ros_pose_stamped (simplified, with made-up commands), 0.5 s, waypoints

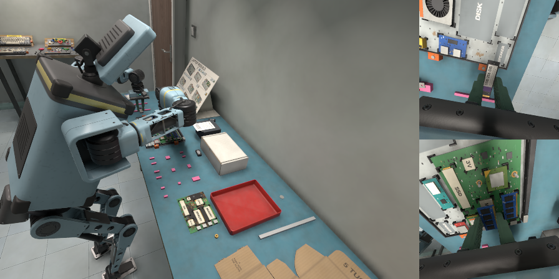R 455 35 50, -8 -29 -95, 97 -26 0, 27. L 431 322 65, 1 -1 -100, -97 25 -1, 20. Base. Camera -43 -839 713, 56 59 -58, 76 -64 9
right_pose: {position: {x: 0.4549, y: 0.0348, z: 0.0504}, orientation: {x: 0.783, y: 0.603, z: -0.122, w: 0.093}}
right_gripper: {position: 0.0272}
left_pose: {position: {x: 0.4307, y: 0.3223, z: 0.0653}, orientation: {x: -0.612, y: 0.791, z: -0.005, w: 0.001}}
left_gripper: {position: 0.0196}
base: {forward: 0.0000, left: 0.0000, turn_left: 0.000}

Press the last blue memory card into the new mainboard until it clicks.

right_pose: {position: {x: 0.4562, y: 0.0362, z: 0.0338}, orientation: {x: 0.782, y: 0.603, z: -0.125, w: 0.091}}
right_gripper: {position: 0.0003}
left_pose: {position: {x: 0.4304, y: 0.3224, z: 0.0654}, orientation: {x: -0.612, y: 0.791, z: -0.005, w: 0.001}}
left_gripper: {position: 0.0002}
